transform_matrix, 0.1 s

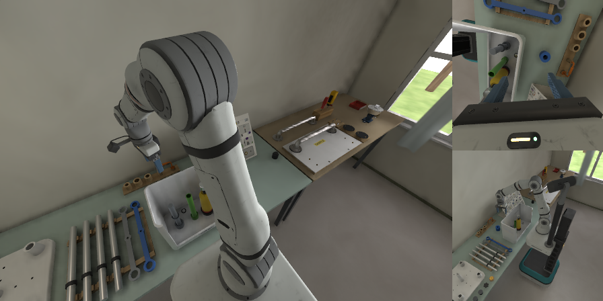R 502 124 353, 0 0 -100, 96 28 0, 78. Base. Head -32 45. Camera -8 107 848, 60 -37 -71, -53 -85 0
matrix: -0.283 0.959 -0.005 0.502 0.959 0.283 0.001 0.124 0.002 -0.004 -1.000 0.353; gripper: 0.078
base: 0.000 0.000 0.000
head: -0.555 0.784

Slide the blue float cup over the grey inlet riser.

matrix: -0.581 0.814 0.000 0.539 0.814 0.581 0.002 0.121 0.002 0.002 -1.000 0.337
head: -0.553 0.784
